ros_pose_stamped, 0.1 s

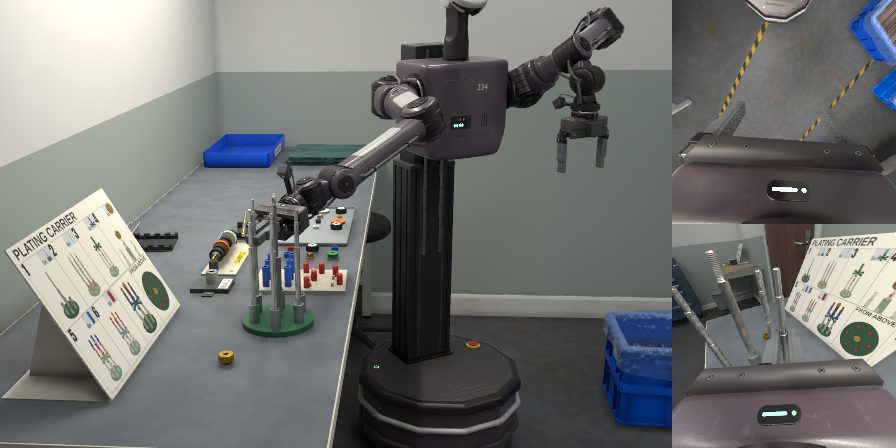R 538 -790 174, 54 -81 -21, -83 -55 0, 10. L 506 77 231, 0 0 -100, 0 100 0, 110. Base. Camera 2021 -1296 659, -87 40 -28, 42 91 -1
right_pose: {position: {x: 0.5378, y: -0.7899, z: 0.1744}, orientation: {x: 0.686, y: -0.368, z: 0.553, w: 0.297}}
right_gripper: {position: 0.0100}
left_pose: {position: {x: 0.5062, y: 0.0765, z: 0.2309}, orientation: {x: 0.000, y: -1.000, z: -0.001, w: 0.001}}
left_gripper: {position: 0.1100}
base: {forward: 0.0000, left: 0.0000, turn_left: 0.000}

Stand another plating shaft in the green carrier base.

right_pose: {position: {x: 0.5378, y: -0.7902, z: 0.1691}, orientation: {x: 0.684, y: -0.368, z: 0.555, w: 0.297}}
right_gripper: {position: 0.0000}
left_pose: {position: {x: 0.5063, y: 0.0765, z: 0.2309}, orientation: {x: 0.000, y: -1.000, z: -0.001, w: 0.001}}
base: {forward: -0.0001, left: 0.0000, turn_left: 0.000}
